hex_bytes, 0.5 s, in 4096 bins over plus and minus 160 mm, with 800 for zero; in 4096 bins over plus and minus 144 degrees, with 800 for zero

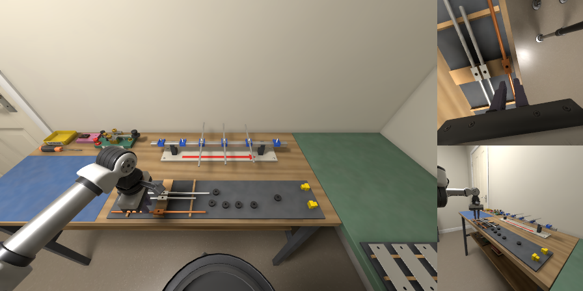R -240 504 257, 1 100 0, -1 0 -100, 16. Base. Head 0 42. Camera 1368, 0 67 74, 100 0 0

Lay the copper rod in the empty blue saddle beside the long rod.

7EC8008E9800800800D9C800800800800800
